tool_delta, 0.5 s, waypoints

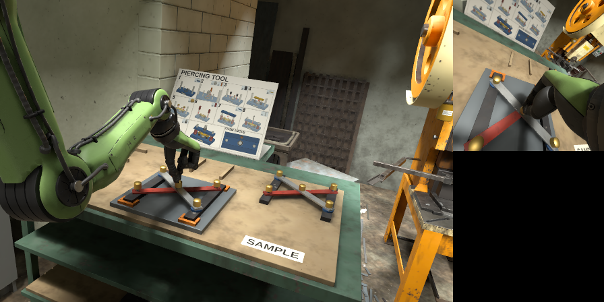R -84 352 766, 0 100 1, 65 -1 76, 0, tips 13 38 124, 18 48 125, 7 43 69, -10 41 61. Base. Camera 427, 3 34 94, 99 -10 0

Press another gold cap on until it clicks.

R499500504501499500501t502509497i501495498m500500500r500500500 B500500500
